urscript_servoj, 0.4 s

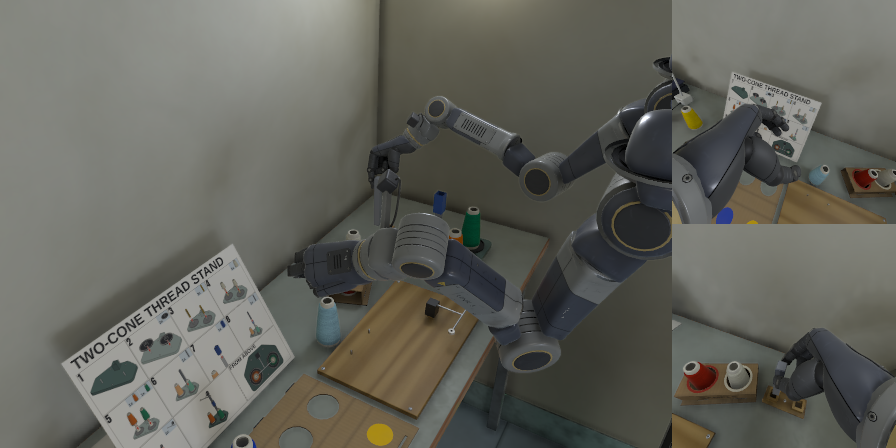R joints 11 49 5 51 30 -69 -10, 688 -213 188, -1 47 -88, 100 2 0, 3, tips 15 33 124, 16 57 125, 7 45 62, -10 42 56, -22 42 51. L joints -1 25 39 117 22 -95 22, 501 300 320, 42 -56 -71, -80 -60 0, 57, tips 15 -10 124, 24 -83 126, 6 -83 125, -10 -40 66, -22 -39 59. Torso joints 681. Base. Camera 78 919 865, 47 -71 -53, -84 -54 -2
servoj([0.1901, 0.8516, 0.0861, 0.8831, 0.5297, -1.1996, -0.1776]) # right
rq_move(248) # right
set_thumb([0.015, 0.033, 0.124]) # right
set_index([0.016, 0.057, 0.125]) # right
set_middle([0.007, 0.045, 0.062]) # right
set_ring([-0.010, 0.042, 0.056]) # right
set_little([-0.022, 0.042, 0.051]) # right
servoj([-0.0155, 0.4445, 0.6826, 2.0396, 0.3845, -1.6572, 0.3834]) # left
rq_move(103) # left
set_thumb([0.015, -0.010, 0.124]) # left
set_index([0.024, -0.083, 0.126]) # left
set_middle([0.006, -0.083, 0.125]) # left
set_ring([-0.010, -0.040, 0.066]) # left
set_little([-0.022, -0.039, 0.059]) # left
set_torso([0.681])
set_base([0.000, 0.000, 0.0000])

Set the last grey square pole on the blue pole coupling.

servoj([0.2480, 0.7857, 0.0987, 1.2190, 0.5261, -1.4715, -0.0758]) # right
rq_move(255) # right
set_thumb([0.019, 0.061, 0.113]) # right
set_index([0.021, 0.032, 0.113]) # right
set_little([-0.022, 0.041, 0.051]) # right
rq_move(102) # left
set_thumb([0.015, -0.011, 0.124]) # left
set_index([0.024, -0.083, 0.125]) # left
set_little([-0.021, -0.039, 0.059]) # left
set_base([0.000, 0.000, -0.0001])
